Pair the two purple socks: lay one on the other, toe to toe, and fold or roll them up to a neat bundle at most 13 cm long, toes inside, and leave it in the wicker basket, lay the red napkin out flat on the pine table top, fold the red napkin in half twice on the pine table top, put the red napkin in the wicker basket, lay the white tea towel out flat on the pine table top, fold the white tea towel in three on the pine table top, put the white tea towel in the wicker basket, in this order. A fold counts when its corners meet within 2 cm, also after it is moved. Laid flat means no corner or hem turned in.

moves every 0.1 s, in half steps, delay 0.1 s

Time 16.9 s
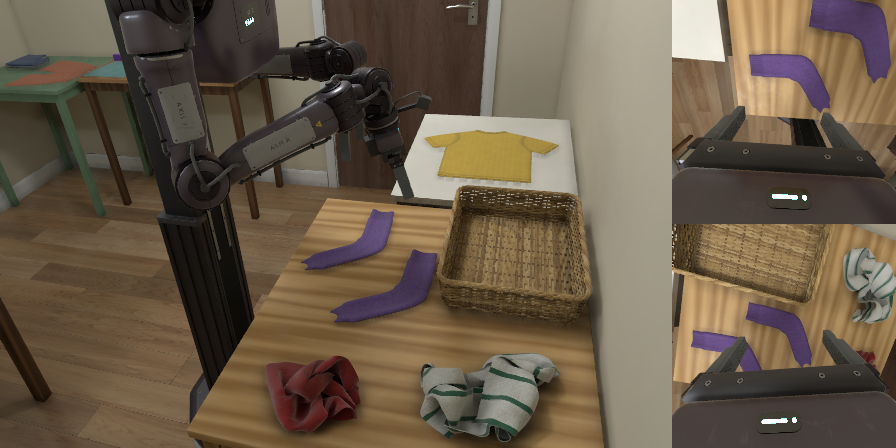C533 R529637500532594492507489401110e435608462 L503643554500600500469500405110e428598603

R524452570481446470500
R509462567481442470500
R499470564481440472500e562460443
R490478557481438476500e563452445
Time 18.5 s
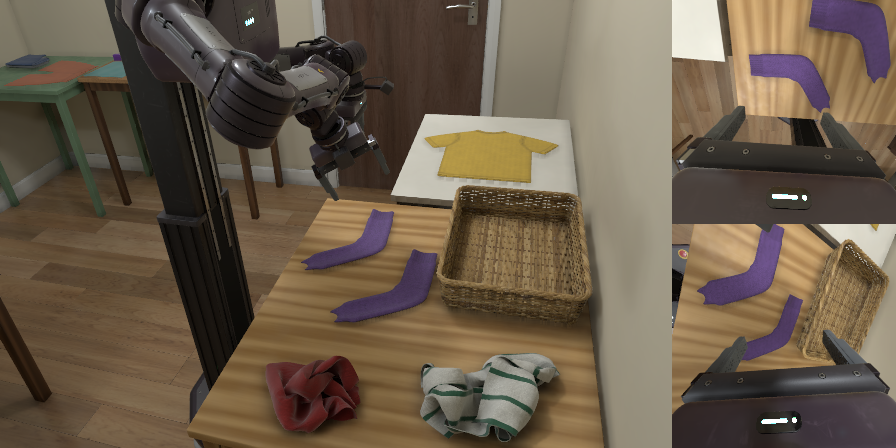C533 R503641503534592519592463514110e469558417 L503642554500600500469500405110e427597603

R445510421482492522500e492452483
R450506431484496520500e492460485
R459502440488498517500e491464489
R465500453490498515500e495472490
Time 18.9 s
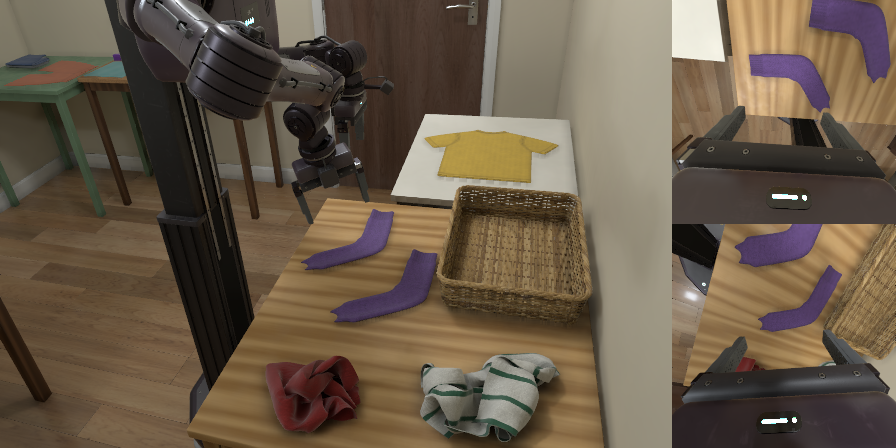C533 R491644485517598508595481524110e467547412 L503642554500600500469500405110e427597603

R472498467493500511500e495478494
R482498478495500507500
R491498491496500504500
R496498498
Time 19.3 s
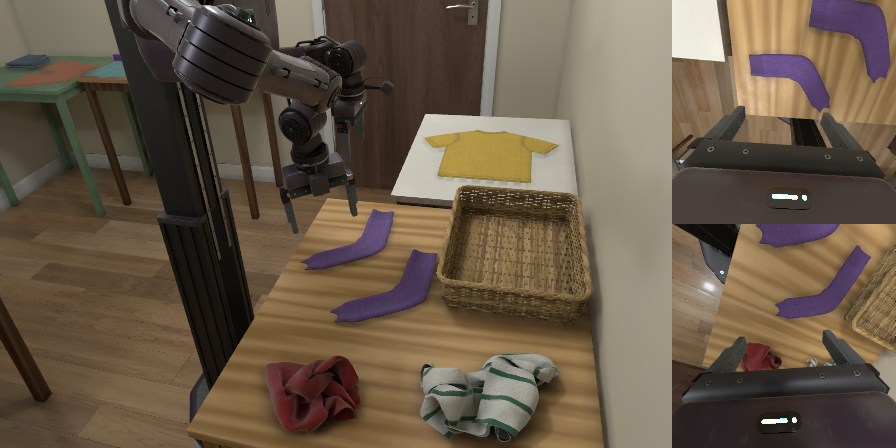C533 R485644477508600503596491526110e465542410 L503642554500600500469500405110e427598603

hold
hold
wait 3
R496498502
hold
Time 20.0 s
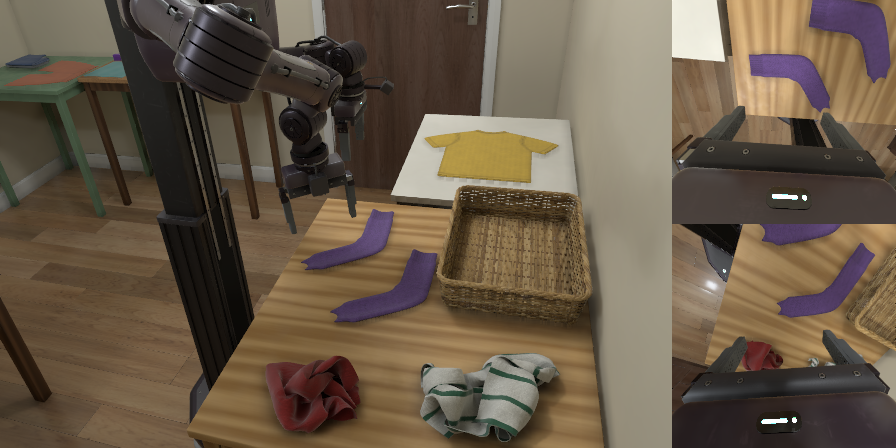C533 R485644476507600502596492526110e466541410 L503642554500600500469500405110e427598603

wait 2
L500498500
L503498494498502498500
L506496485498504496500
L512492477497506494500
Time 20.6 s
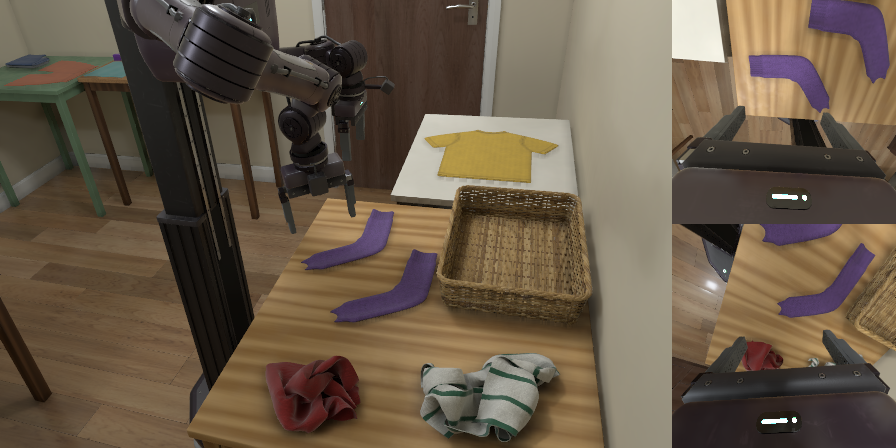C533 R485644476507600502596492526110e466541410 L503642553500600499469500405110e428598603

R500500502 L517488470495510492500
L522486461493512491500
L525482451491514489500
L526478445491516487500
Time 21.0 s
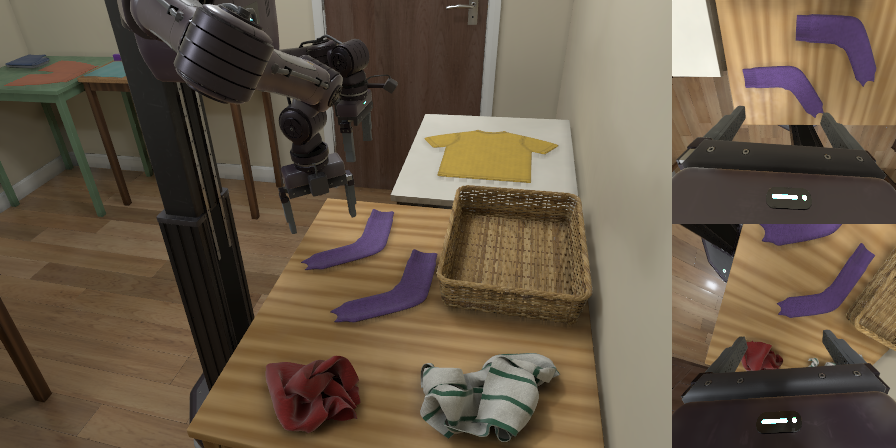C533 R485644476507600502596492526110e466542410 L507640546506600496462498407110e433601602

L528474439492518483500
L529470433492520481500e560518500
R498498502 L529466429490524481500e562518493
L526464425490526481500
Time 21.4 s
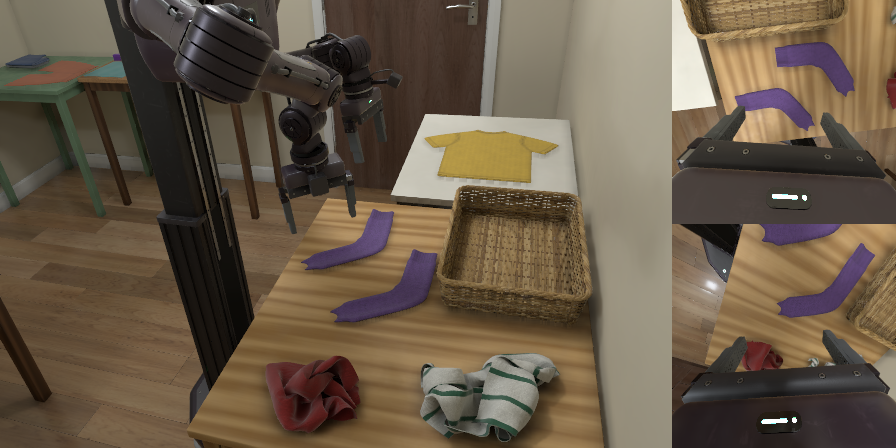C533 R485644476507600502596492526110e466541410 L513635532517598489449499414110e444605601

L522462423492528479500
L520458421493530475500
L516456424495530472500
L512458426497532472500
